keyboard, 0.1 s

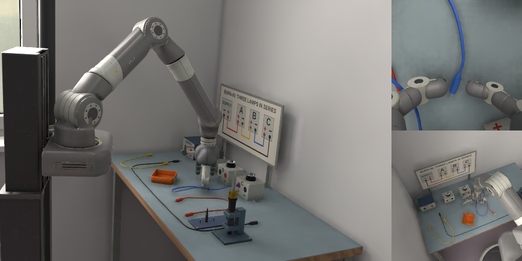R 83 673 1770, 0 100 1, 3 -1 100, 23, tips 0 -24 158, 30 124 157, 0 22 160, -30 125 157. Camera 1487, 2 24 97, 100 -7 0

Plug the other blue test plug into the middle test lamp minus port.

> f2
